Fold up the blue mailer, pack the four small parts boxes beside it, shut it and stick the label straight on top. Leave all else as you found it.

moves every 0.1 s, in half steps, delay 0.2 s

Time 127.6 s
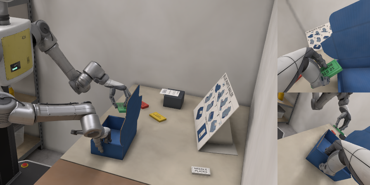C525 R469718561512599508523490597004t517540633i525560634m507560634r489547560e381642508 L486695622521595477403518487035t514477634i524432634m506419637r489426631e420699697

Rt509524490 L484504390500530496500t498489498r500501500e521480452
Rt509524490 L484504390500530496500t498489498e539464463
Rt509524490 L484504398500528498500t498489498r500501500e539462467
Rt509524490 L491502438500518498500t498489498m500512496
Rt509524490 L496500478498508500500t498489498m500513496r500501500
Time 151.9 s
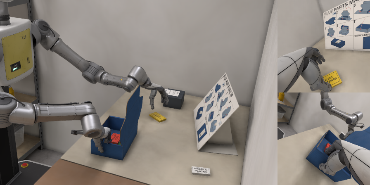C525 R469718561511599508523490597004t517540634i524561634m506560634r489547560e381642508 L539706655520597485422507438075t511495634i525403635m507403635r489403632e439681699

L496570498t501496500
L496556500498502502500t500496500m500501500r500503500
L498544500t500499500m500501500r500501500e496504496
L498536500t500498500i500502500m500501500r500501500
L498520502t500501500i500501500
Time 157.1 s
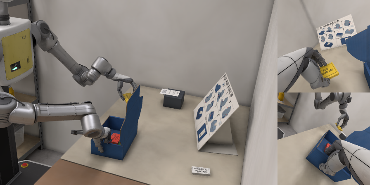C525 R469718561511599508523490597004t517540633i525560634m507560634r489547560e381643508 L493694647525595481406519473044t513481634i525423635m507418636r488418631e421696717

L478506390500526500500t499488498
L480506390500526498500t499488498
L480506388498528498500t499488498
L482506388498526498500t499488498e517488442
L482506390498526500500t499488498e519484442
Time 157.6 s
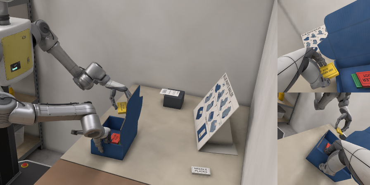C525 R469718561511599508523490597004t517540633i525560634m507560634r489547560e381642508 L486696619521595477402521496044t513481634i525423635m507418636r488418631e425695702

L482504392500526500500t499488498e517482440
L480504390498528498500t498488498e515482438
L484502414498522498500t498488498e509486452
L491502456t498488498r501503500e504492474
Lt498488498
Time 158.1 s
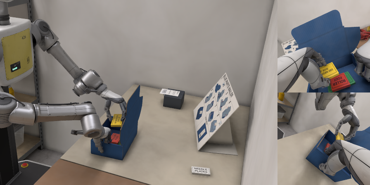C525 R469718561511599508523490597004t517540633i525560634m507560634r489547560e381642508 L482697590516595472404521519044t513481634i525423635m507418636r488418631e429691687

Lt498488498
Lt498488498r500503499
Lt498488498
L498504502500500502500t498488498
L502530502502504512500t498488498
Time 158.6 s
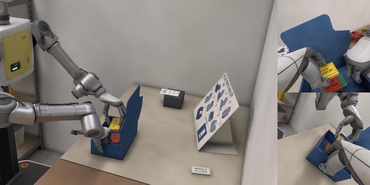C525 R469718561511599508523490597004t517540633i525561634m507560634r489547560e381642508 L481698587515595471405521521044t513481634i525423635m507418636r489418631e429691686

L504558500506506522500t498488498
L504566500506506524500t498488498
L502556500504504518500t498488498r500502500
L500542502t498488498e500502502
L500532504t498488498
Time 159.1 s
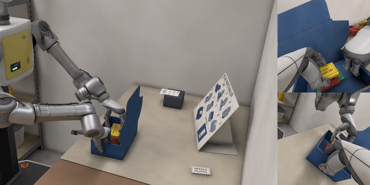C525 R469718561511599508523490597004t517540633i525561634m507560634r489547560e381642508 L481709587500597475404507525044t513481634i525423635m507418636r489418631e428691685

L500516504t498488498
L498506502t497488498i500501500
Lt497488498r500503500
Lt497488498
L500498502500500500500t497488498
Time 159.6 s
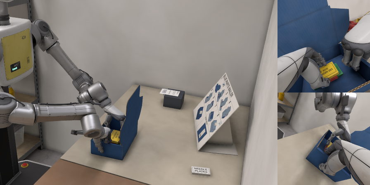C525 R469718561511599508523490597004t517540633i525561634m507560634r489547560e381642508 L481715587499597475404506526043t514480634i525423635m507418635r489418631e427692686

Lt497488498
Lt497488498
Lt497488498r500503499
Lt497488498
Lt497488498
Lt497488498
Lt497488498r500502500
Lt497489498
Lt498495499i500501500m500503499r500501500
Lt500501500i500499500m500500501r500501500
Lm500499500r500499500
Lm500499500
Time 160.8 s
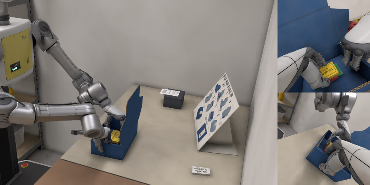C525 R469718561511599508523490597004t517540633i525560634m507560634r489547560e381642508 L482714587499597475404506526044t513481634i525423635m507418635r489418631e427692686

Lt500501500i500498500m500499500r500498500
Li500497500m500498500r500498500
Lt499505500i500492500m500494500r500495500
Lt499508500i500485500m500491500r500492500
Lt499508500r500492500
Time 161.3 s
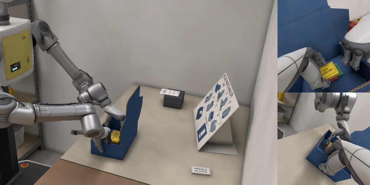C525 R469718561511599508523490597004t517540633i525560634m507560634r489547560e381642508 L482715587499597475404505526051t513484634i525419635m507414635r489415631e427692686

Rt506523491 Lt499504500i500493500
hold
Rt506523491m498489495
Rt506523491
Rt506523491
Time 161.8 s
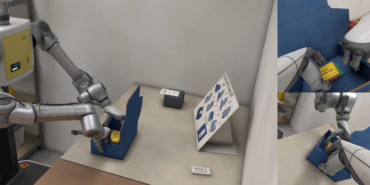C525 R469718561511599508523490597004t517540633i525560634m507560634r489547560e381642508 L482715587499597475404505526067t512491634i525407635m507407635r489407631e427692686

Rt506523490m500490495
Rt506523490
Rt506523490 Lt500499500i500501500m499500500
Rt506523491 L498478502498498492500t501495500i500505500m499504500r500504500
L494448504494496480500t501492500i500508500m500507500r500507500
L492428512492494476500t502490500i500510500m500510500r500510500
L490424524492494480500t501496500i500505500m500505500r500505500
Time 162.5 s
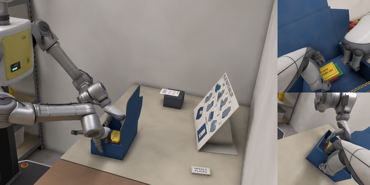C525 R469718561511599508523490597004t517540633i525561634m506560634r489547560e381642508 L482712587503597474404510525062t512488634i525410635m506409635r489409631e427693687

L493428544494498490500t501497500i500505500m500505500r500505500e513494532
L495434564496500502500t500501500i500501500m500501500e519488546
L495436578496502512500t500495500i500503500m500502500
L494438584496504516500t500499500i500501500m500501500
L493454564498504512500t500499500
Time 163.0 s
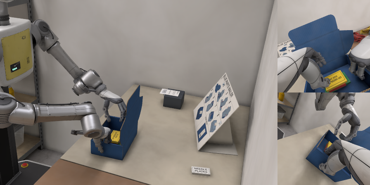C525 R469718561511599508523490597004t517540634i525560634m506560634r489547560e381642508 L480692599511594468404519521046t513481634i525418635m506418635r489418632e429692696

L497478532t500501500
L498494508t500499500
Lt500499500
hold
R496502500 L498500500
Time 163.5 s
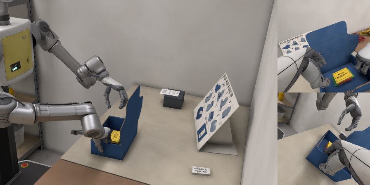C525 R469718561511599508523490597004t517540634i525560634m506560634r489547560e381642508 L479686607506594467404514523044t514480634i525419635m506419635r489418632e430690701

R492502498500502502500 L496500498 B501500502
R488502496 L492498494498502500500 B502500504
R484502492 L488498492 B504499506
R480502490502504500500 L486498490500504500500 B505499508
R474502488 L484498486500504500500 B506499510
R470502484500506502500 L480498482500504500500 B507499511
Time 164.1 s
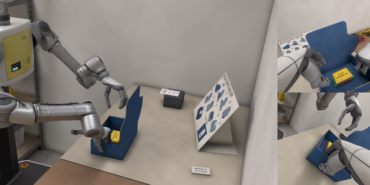C525 R468718561511599508523490597004t517540634i524561634m506560634r489547560e382642507 L479686607506594466404514523044t514479634i525419635m506419635r489418632e430691701

R466502484500506502500 L476500482500506500500 B508498513
R462502481500506502500 L474500480500506500500 B509498515
R458502479500506502500 L473498477500506500500e502498488 B510498517
R457502476500508502500 L471498475500508500500 B511498517
R453502476502508502500 L467498474500508502500 B511498519
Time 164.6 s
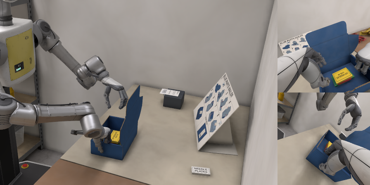C525 R468718561511599508523490597004t517540634i524561634m506560634r489547560e384640502 L479686607506594467404514523044t514479634i525419635m506419635r489418632e431691701

R450502473502508502500 L464500472500508502500 B512498520
R446502472500510502500e456482475 L462498469500508500500 B513497522
R444502471500510500500e452478474 L463498469500510500500 B514497523
R443502470502510502500 L461500466500510500500 B514497524
R441502469502510502500 L460500467500510500500 B514498524
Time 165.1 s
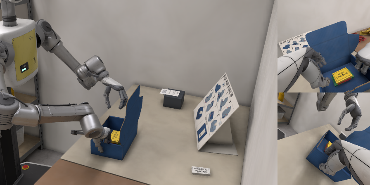C525 R468718561511599508523490597004t517540634i524560634m506560634r489547560e389635495 L479686607505594467404514523044t514479634i525419635m506419635r489418632e433692700

R442502468500510502500 L458498466498510500500 B514497524
R440502468500510502500 L459498465498510500500 B515497524
R439502469502510502500 L458498464500510500500 B515497525
R437502467502510502500 L456498463500510500500 B515497525
R439502468500510502500 L458498466500510500500e500498480 B515497525
